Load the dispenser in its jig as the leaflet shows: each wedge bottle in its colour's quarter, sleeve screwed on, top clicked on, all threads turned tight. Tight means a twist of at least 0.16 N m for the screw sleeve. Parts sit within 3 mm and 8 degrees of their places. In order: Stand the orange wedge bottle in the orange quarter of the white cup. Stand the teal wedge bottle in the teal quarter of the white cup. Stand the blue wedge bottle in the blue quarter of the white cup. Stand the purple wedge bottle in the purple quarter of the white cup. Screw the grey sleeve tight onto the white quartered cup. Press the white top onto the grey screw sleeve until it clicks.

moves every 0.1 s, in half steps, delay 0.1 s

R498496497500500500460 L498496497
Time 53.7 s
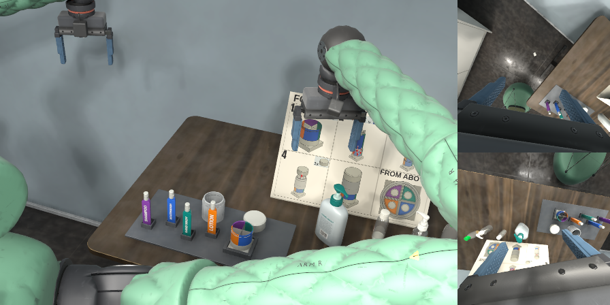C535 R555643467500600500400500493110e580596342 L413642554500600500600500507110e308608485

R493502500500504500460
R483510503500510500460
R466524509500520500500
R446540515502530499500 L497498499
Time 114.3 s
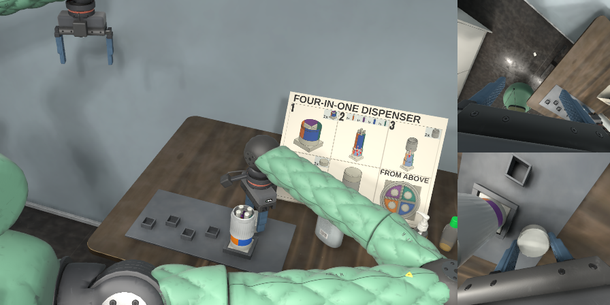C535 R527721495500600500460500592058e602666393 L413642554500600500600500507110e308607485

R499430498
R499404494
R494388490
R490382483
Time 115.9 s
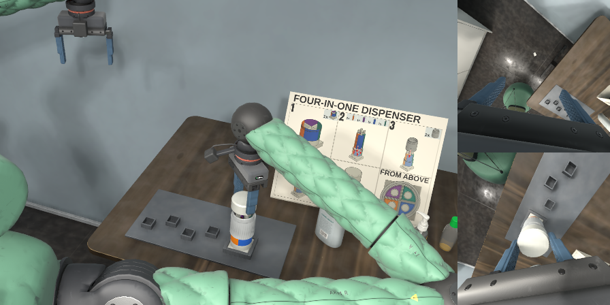C535 R518689474500600500460500592058e602669388 L413642554500600500600500507110e308607485

R500524496
R498520497
R499518498
R499518498
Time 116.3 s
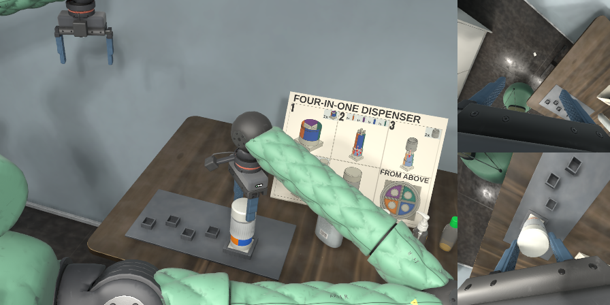C535 R518695474500600500460500592058e602672387 L413642554500600500600500507110e308607485

R499516498
R498520497
R499522498
hold
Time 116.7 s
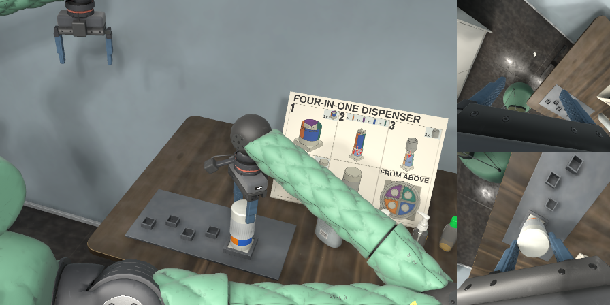C535 R518696474500600500460499592058e602673386 L412642553500600500600500507110e308607485

hold
hold
R498502497
R498490497
R499484498
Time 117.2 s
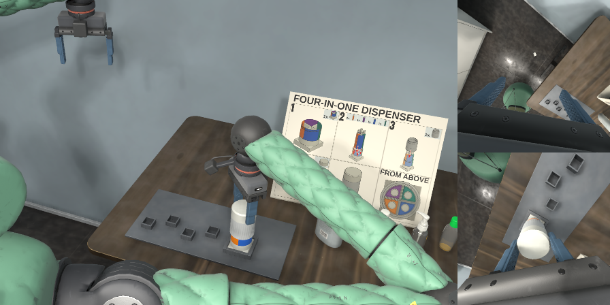C535 R518697474500600500460500592058e602673386 L413642554500600500600500507110e308607485

R496482498
R496486498
R498490497
hold
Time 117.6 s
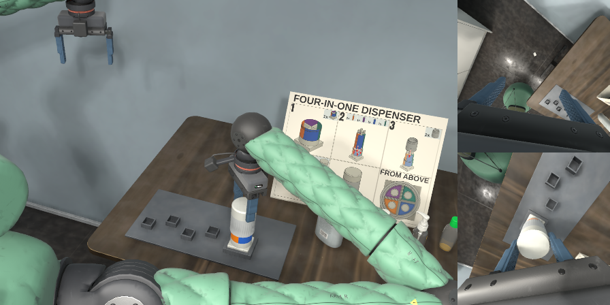C535 R518695474500600500460500592058e602672387 L412642554500600500600500507110e308607485

hold
R499502498
R497510499
R496508498
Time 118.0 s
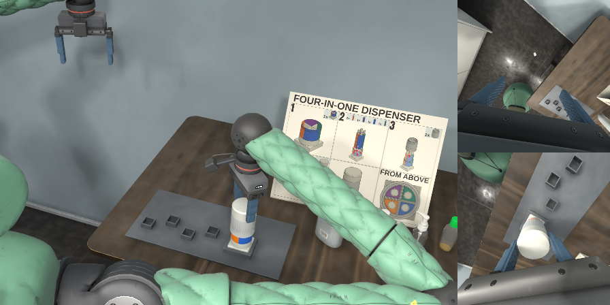C535 R518695474500600500460500592058e602672387 L413642554500600500600500507110e308607485

R498502497502500499524
R499498498
R499498498500500500500
hold
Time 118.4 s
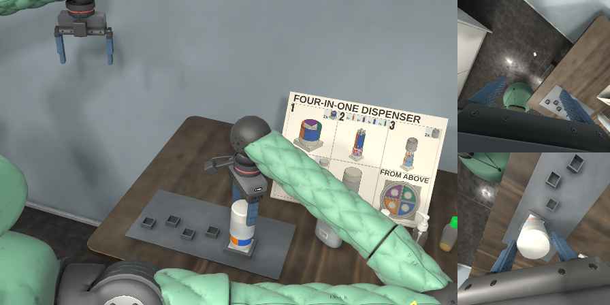C535 R518697474500600500460500592078e602673386 L412642553500600500600500507110e308607485

hold
hold
R499484498
R499468498
R496442498
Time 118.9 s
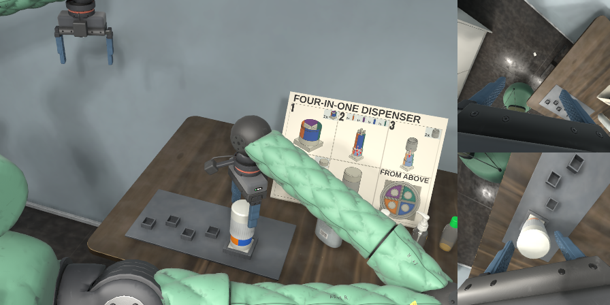C535 R518696474500600500460500592082e602673387 L413642554500600500600500507110e308607485

R496422498
R498420497
R498430497
R499448498
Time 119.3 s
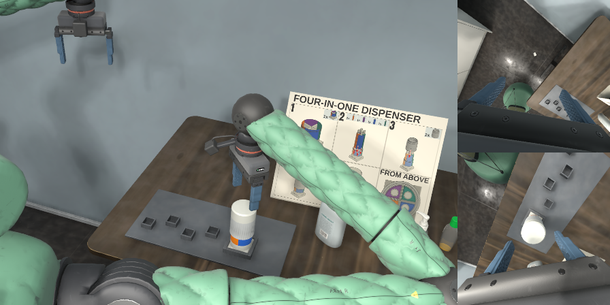C535 R518682474500600500460500592082e602667390 L412642554500600500600500507110e308607485

R499470498
R499486498
hold
hold
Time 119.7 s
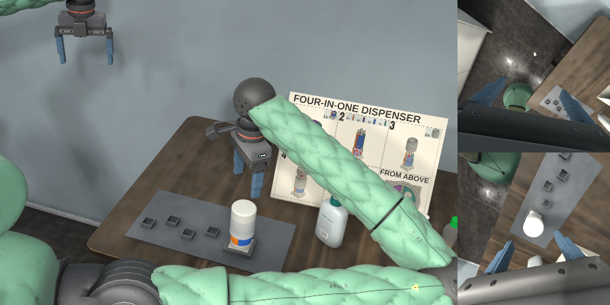C535 R518674474500600500460500592082e602663392 L413642554500600500600500507110e308607485

hold
hold
hold
hold
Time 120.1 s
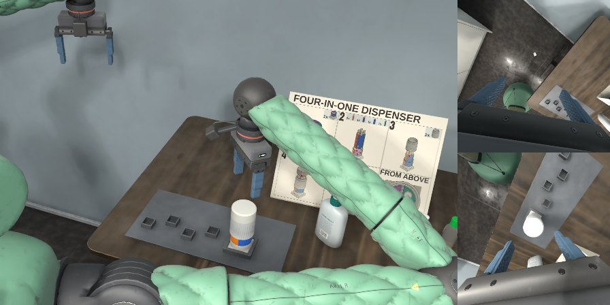C535 R518674474500600500460500592082e602663392 L413642554500600500600500507110e308607485

hold
hold
hold
hold
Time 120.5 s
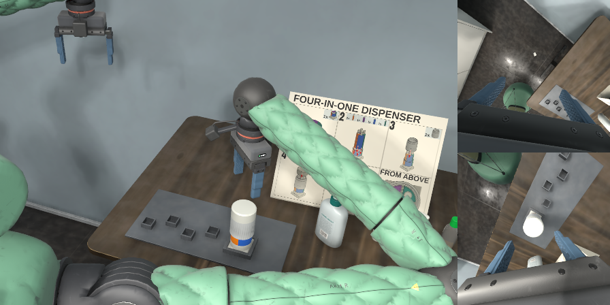C535 R518674474500600500460500592082e602663392 L413642554500600500600500507110e308607485

done
